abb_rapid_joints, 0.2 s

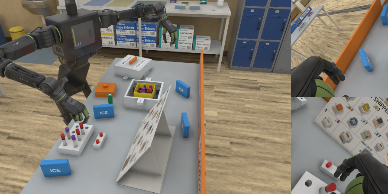R joints 97 78 -114 104 89 -36 -4, 468 -359 127, 0 0 -100, 88 47 0, 31, tips 15 24 124, 24 69 126, 6 70 125, -10 40 66, -21 39 59. L joints 84 81 -68 111 77 -74 31, 467 388 296, 0 0 -100, -100 0 0, 30, tips 15 -24 125, 23 -69 126, 6 -69 125, -10 -40 66, -22 -39 59. Torso joints 472. Base. Camera 1288 -823 865, -53 63 -57, 77 64 -1
T_ROB_R: MoveAbsJ [96.9,78.4,-114.3,104.2,89.4,-35.6,-3.9], vmax, fine, tool0;
T_ROB_R: g_MoveTo 30.8;
T_ROB_R: Set_thumb [15.2,24.1,124.3];
T_ROB_R: Set_index [23.9,69.4,125.6];
T_ROB_R: Set_middle [5.8,70.2,125.4];
T_ROB_R: Set_ring [-9.9,40.5,66.1];
T_ROB_R: Set_little [-21.4,39.5,59.3];
T_ROB_L: MoveAbsJ [84.3,80.8,-67.6,110.9,76.6,-73.8,30.5], vmax, fine, tool0;
T_ROB_L: g_MoveTo 29.9;
T_ROB_L: Set_thumb [15.0,-24.3,124.6];
T_ROB_L: Set_index [23.4,-69.1,125.9];
T_ROB_L: Set_middle [5.9,-69.2,125.3];
T_ROB_L: Set_ring [-9.9,-40.0,66.0];
T_ROB_L: Set_little [-21.6,-39.4,59.4];
Set_torso [471.7];
Set_base [0.0,0.0,0.0];

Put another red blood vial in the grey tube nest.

T_ROB_R: MoveAbsJ [95.1,77.7,-114.8,103.3,89.3,-33.5,-4.5], vmax, fine, tool0;
T_ROB_R: g_MoveTo 30.9;
T_ROB_R: Set_thumb [15.4,23.9,124.3];
T_ROB_R: Set_index [23.9,69.5,125.6];
T_ROB_R: Set_middle [5.8,70.3,125.3];
T_ROB_R: Set_ring [-9.9,40.5,65.6];
T_ROB_R: Set_little [-21.1,39.4,58.7];
T_ROB_L: g_MoveTo 30.4;
T_ROB_L: Set_thumb [15.1,-24.2,124.6];
T_ROB_L: Set_middle [5.8,-69.3,125.2];
T_ROB_L: Set_little [-21.7,-39.4,59.0];
Set_base [0.0,-0.1,0.0];
